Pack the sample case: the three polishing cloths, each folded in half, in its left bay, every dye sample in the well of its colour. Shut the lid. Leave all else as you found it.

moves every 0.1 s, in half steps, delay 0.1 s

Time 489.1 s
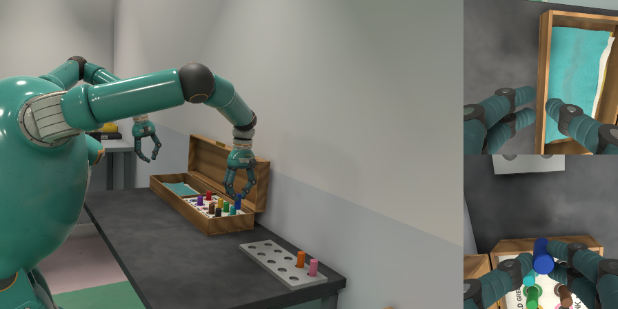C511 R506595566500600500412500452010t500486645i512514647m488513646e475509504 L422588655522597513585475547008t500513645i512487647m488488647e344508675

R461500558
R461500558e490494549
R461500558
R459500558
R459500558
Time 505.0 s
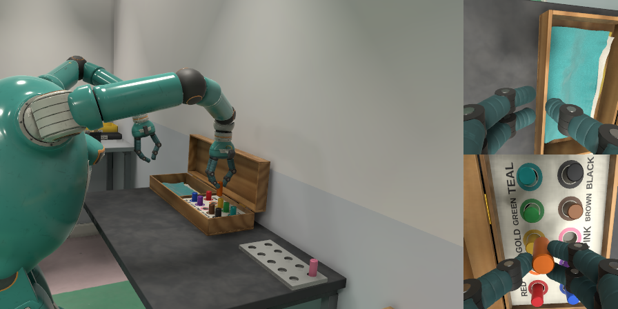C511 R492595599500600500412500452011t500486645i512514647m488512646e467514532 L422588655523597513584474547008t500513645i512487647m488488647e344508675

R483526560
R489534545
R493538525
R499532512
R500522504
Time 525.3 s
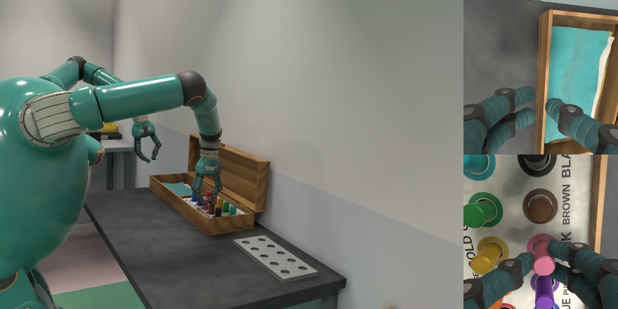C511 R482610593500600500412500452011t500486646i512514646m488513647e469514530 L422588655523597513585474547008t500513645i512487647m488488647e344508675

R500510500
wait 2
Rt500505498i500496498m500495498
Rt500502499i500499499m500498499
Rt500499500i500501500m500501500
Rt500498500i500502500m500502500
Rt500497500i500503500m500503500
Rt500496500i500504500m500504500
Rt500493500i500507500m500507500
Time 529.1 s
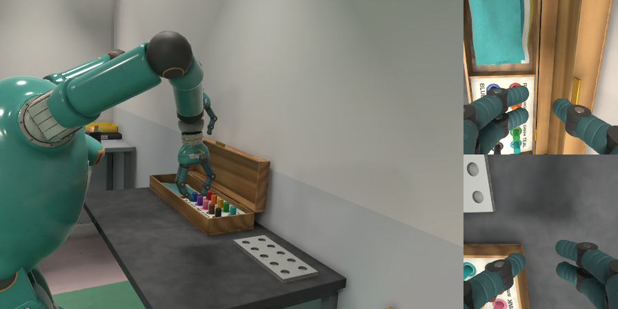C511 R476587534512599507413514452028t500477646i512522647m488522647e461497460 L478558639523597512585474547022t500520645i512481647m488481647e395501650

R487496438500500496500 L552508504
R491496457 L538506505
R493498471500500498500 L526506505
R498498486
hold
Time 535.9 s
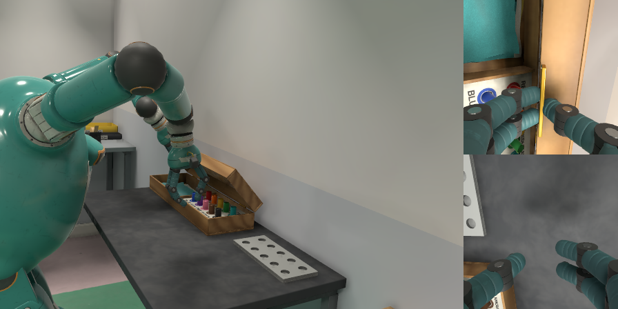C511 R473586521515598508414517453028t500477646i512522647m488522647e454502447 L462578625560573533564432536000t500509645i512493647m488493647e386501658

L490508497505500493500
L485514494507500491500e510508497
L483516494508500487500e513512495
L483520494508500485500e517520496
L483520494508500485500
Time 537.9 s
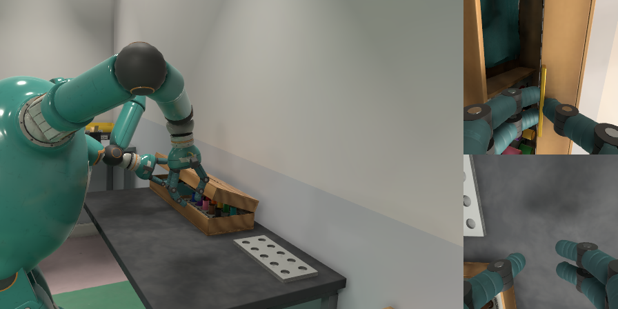C511 R473586521515598508414517453028t500477646i512522647m488522647e454502447 L451597618583533545529406516000t500509645i512493647m488493647e411518636

L490524499502498496500m500511495e519522474
L492522499504498497500e517522474
L494520499504498497500e513520473
L492524499502498496500e513524477
L494522501502500496500e513524479
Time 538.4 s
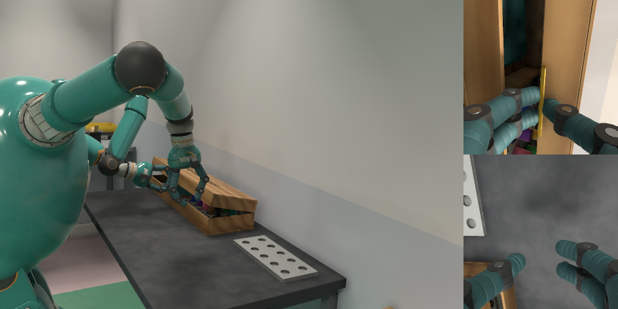C511 R473586521515598508414517453028t500477646i512522647m488522647e454502447 L449602618584529546525404514000t500509645i512493647m488493647e416524629

L494520501502500498500e510522483
L496516502502498498500e505518489
Le503510492
hold
L498502502500500500500
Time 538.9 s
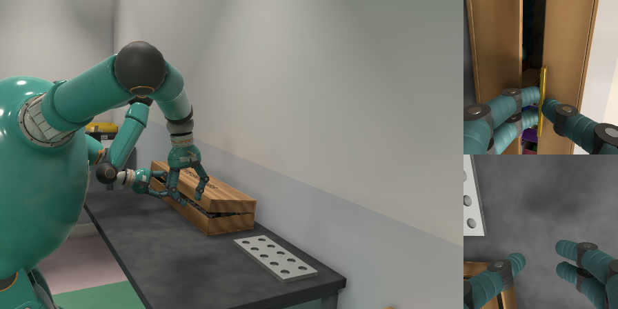C511 R473586521515598508414517453028t500477646i512522647m488522647e454503447 L449606617585526546523404513000t500509645i512493647m488493647e417528626

hold
hold
L498504502
L496510502502500498500m500512494
L496514502e503516488
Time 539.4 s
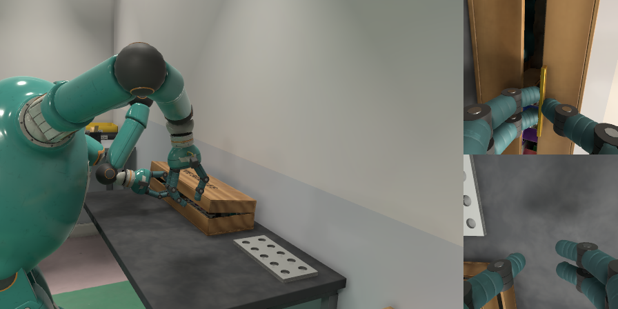C511 R473586521515598508414517453028t500477646i512522647m488522647e454503446 L449607617585526546522403513000t500509644i512493647m488493647e418530626

L496514502502498498500e504514486
L498512502502498498500e503514488
L498514502e503516492
L498512502502500500500e503514494
L498508502e500510496
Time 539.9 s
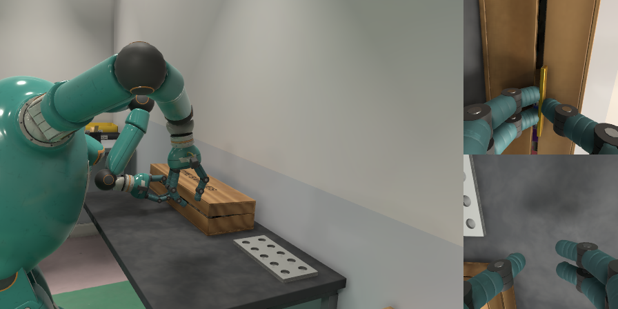C511 R473586521515599508414517453028t500477646i512522647m488522647e454503447 L448610617585523546520403511000t500508644i512492647m488493647e419533623

L498506502e500508496
L498506502500498500500e500506498
hold
hold
hold
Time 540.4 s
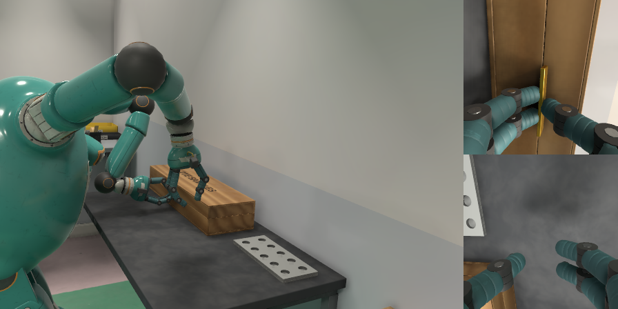C511 R473586521515598508414517453028t500477646i512522647m488522647e454503447 L448612617585523547520403511000t500508644i512492647m488493647e419535622

L498504502
L498506502
L498508502
L498508502
hold
L500508502
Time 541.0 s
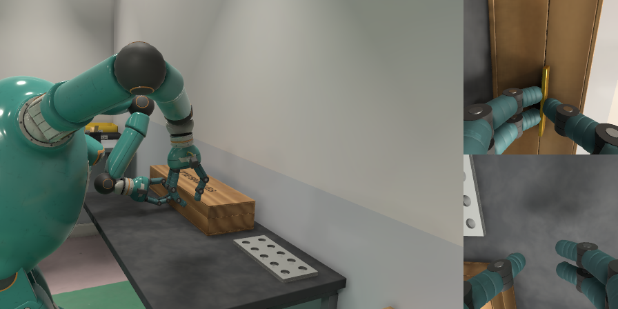C511 R473586521515598508414517453028t500477646i512522647m488522647e454502447 L448612617586522547519402511000t500510645i512494646m488494646e419536622

Li500507497
hold
L500506504500500502500t500491497i500505498m500507497
L500502502t500497499i500502499m500502499
L500498502t500501500i500499500m500499500
L498496502t500502500i500498500m500498500
L498494502t500503500i500497500m500497500
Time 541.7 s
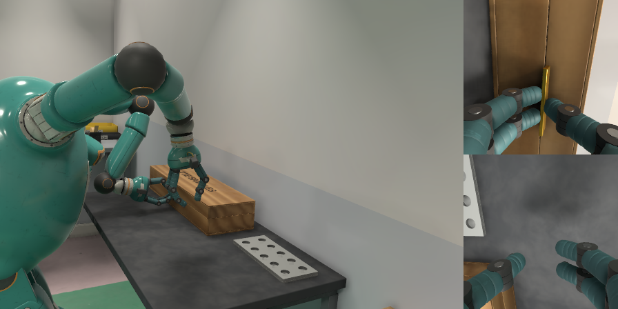C511 R473586521515598508414517453028t500477646i512522647m488522647e454503447 L448612617585523547520403511003t500512645i512492647m488492647e419535622

L498496500t500504500i500496500m500496500
L496496498t500508500i500489499m500489499
L493498495500500504500t500508500i500488499m500488499
L491498493497500508500t500504500i500492500m500493500
L487496492495500509500i500498500
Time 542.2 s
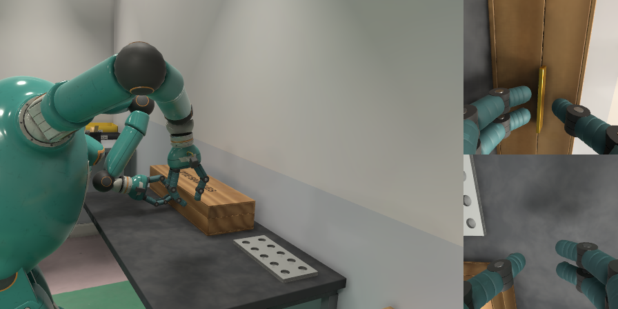C511 R473586521515598508414517453028t500477646i512522647m488522647e454503447 L446611616585525547522403512023t500520645i512480646m488480646e419534623

L483494492495500511500m500501500e498480502
L487496492495500507500i500501500e500484498
hold
hold
hold
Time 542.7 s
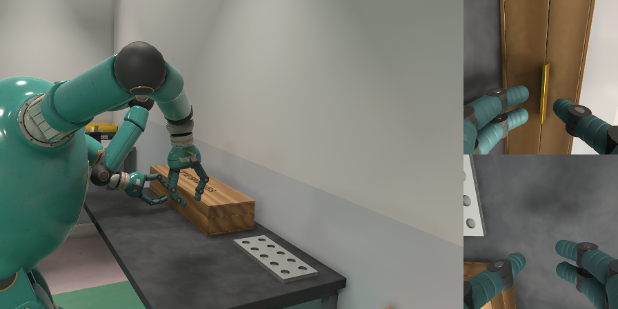C511 R473586521515598508414517453028t500477646i512522647m488522647e454503447 L444610615583531546527405515022t500520645i512481646m488481646e418531623

L500494500500500504500t500505500i500495500m500495500
L498488500497500508500t500513500i500487500m500487500
L496478500492500513500t500521500i500479500m500479500
L496468500490500519500t500519500i500481500m500481500e477438540
L500456502487500525500e460422562
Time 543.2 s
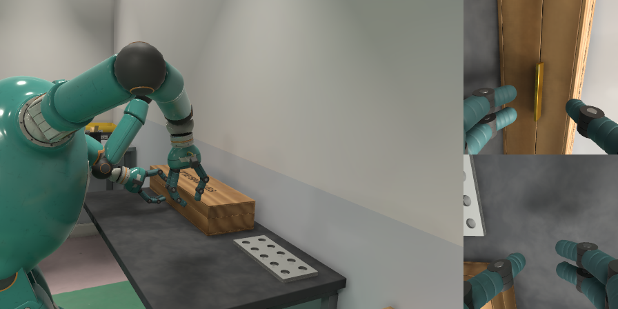C511 R473586521515598508414517453028t500477646i512522647m488522647e454502447 L443606615580541544536409520059t500539646i512463647m488463647e416521627

L505450507485500528500e443414576
L509446511484500530500e425418586
L512442516484500530500e413426586
L508446521484500530500
L503448525484502530500
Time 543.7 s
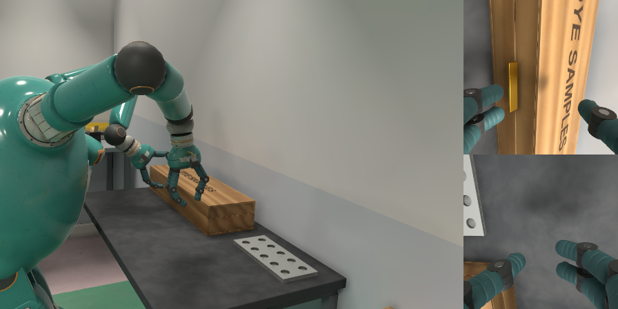C511 R473586521515599508414517453028t500477646i512522647m488522647e454503447 L444593618564567537559426532069t500544645i512457646m488458646e396500648

L500448532485502528500
L495454540485500528500
L491462545484500530500e423452521
Re499492506 L488466547485500528500e430462516
L480472548487500523500e433482524
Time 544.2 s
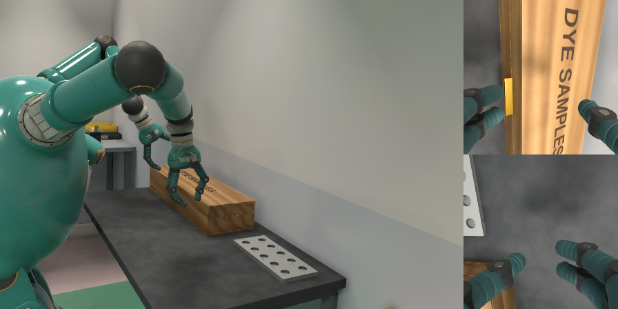C511 R473586521516598509414518453028t500477646i512522647m488522647e454501447 L442580628544586525576449541070t500544645i512457646m488458646e374485655

L470484551489500521500e434514543
L463478554490500517500e429516540
L455484555492500517500e431516534
L453488553492500517500e434518530
L454492549492500515500e436530533
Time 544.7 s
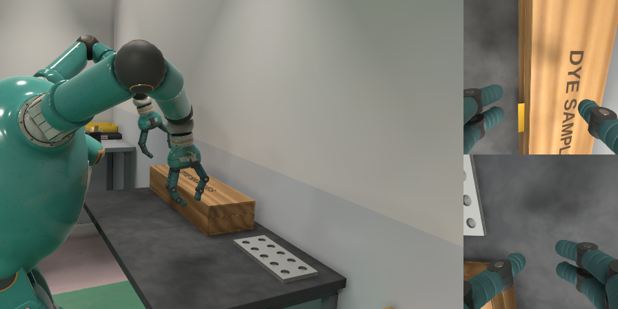C511 R473586521515598509414517453028t500477646i512522647m488522647e454502447 L431576642529594515583467546070t500544645i512457646m488458646e355489665

L452494549495500511500
L452492547
L455494537500500504500
L460496527
L471498521500500502500
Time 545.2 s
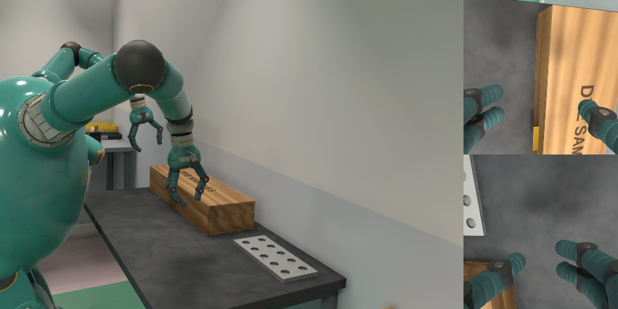C511 R473586521515598508414517453028t500477646i512522647m488522647e454502447 L419575653524596512584473547070t500544645i512457646m488458646e339496670

L482500514500500502500
L491500507
hold
hold
hold
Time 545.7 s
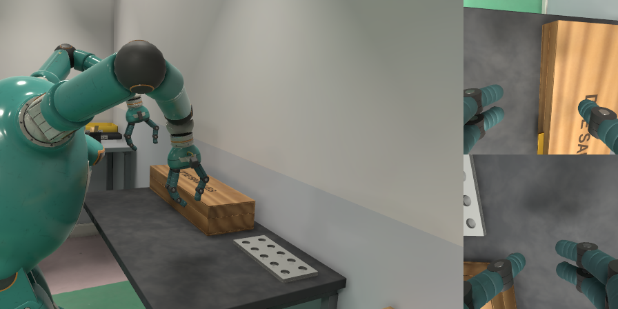C511 R473586521515598508414517453028t500477646i512522647m488522647e454502447 L416575655523597512585474547070t500544645i512457646m488458646e335497671

hold
hold
hold
hold
hold
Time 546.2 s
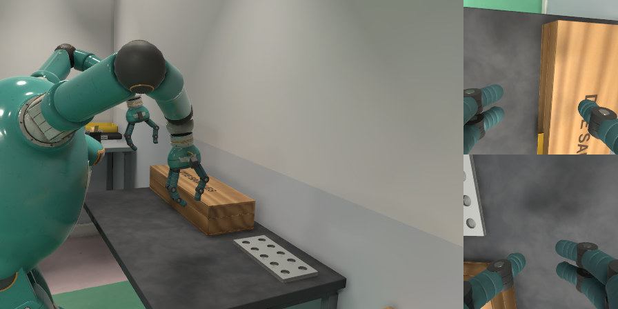C511 R473586521515598508414517453028t500477646i512522647m488522647e454502447 L416575655523597512585474547070t500544645i512457646m488458646e336497671

done
